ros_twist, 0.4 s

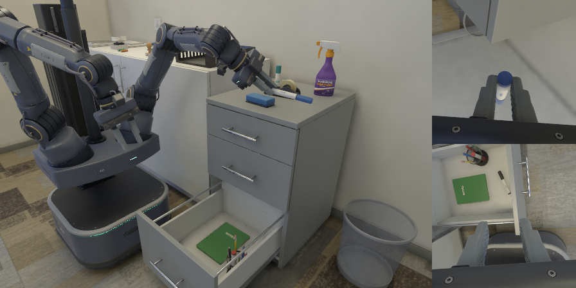R 458 -80 689, 19 22 -96, -4 -97 -23, 36. L 682 293 820, 49 60 -63, -13 77 62, 16. Camera 1157 -440 1041, -63 64 -43, 72 70 -1

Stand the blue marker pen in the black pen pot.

right_twist: {linear: {x: 0.009, y: -0.036, z: -0.132}, angular: {x: 0.16, y: -0.13, z: -0.04}}
right_gripper: {position: 0.036}
left_twist: {linear: {x: 0.007, y: -0.160, z: -0.001}, angular: {x: 0.37, y: 0.37, z: -0.50}}
left_gripper: {position: 0.000}
